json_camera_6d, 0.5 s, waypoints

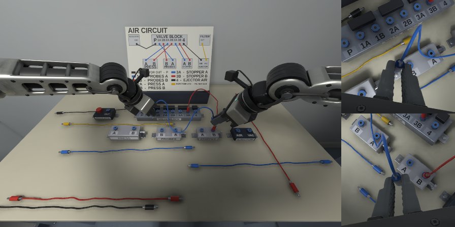R 156 22 430, -37 41 83, 62 -56 55, 12. L -75 -6 491, 31 38 87, 75 46 -47, 12. Base. Head 0 45. Camera 475, 0 -71 -71
{"right": {"position": [0.156, 0.022, 0.430], "rotation": [-0.693, -0.720, 0.041, 0.616, -0.561, 0.552], "gripper": 0.012}, "left": {"position": [-0.075, -0.006, 0.491], "rotation": [0.582, -0.801, 0.142, 0.753, 0.464, -0.467], "gripper": 0.012}, "base": [0.000, 0.000, 0.000], "head": [0.001, 0.786]}

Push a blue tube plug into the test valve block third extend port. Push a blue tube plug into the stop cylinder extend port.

{"right": {"position": [0.162, 0.012, 0.461], "rotation": [-0.471, -0.874, -0.116, 0.752, -0.467, 0.466], "gripper": 0.000}, "left": {"position": [0.018, -0.057, 0.546], "rotation": [0.369, -0.928, -0.054, 0.856, 0.362, -0.369], "gripper": 0.000}, "base": [0.000, 0.000, 0.000], "head": [0.002, 0.786]}
